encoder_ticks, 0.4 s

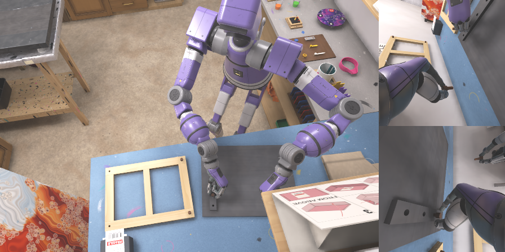R joints 81 1 -75 66 35 -37 -33, 606 172 42, 67 -1 -74, 2 100 0, 13, tips 15 27 124, 15 66 126, 6 43 74, -10 41 65. L joints 70 78 -52 110 44 -44 -9, 555 403 166, 42 52 -75, -77 64 1, 2, tips 16 -35 124, 16 -57 126, 6 -45 63, -10 -43 56. Torso joints 445. Base. Camera 914 285 1230, -41 -29 -87, -52 86 -4
2968,2061,1199,2802,2447,1628,1674,13,15,27,124,15,66,126,6,43,74,-10,41,65,2840,2936,1458,3300,2546,1542,1947,2,16,-35,124,16,-57,126,6,-45,63,-10,-43,56,445,0,0,2048

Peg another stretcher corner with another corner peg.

2967,2060,1199,2800,2446,1630,1674,5,15,32,124,15,60,126,6,43,73,-10,41,65,2839,2936,1458,3300,2546,1542,1948,0,18,-51,118,19,-41,119,6,-46,63,-10,-43,56,445,0,0,2048
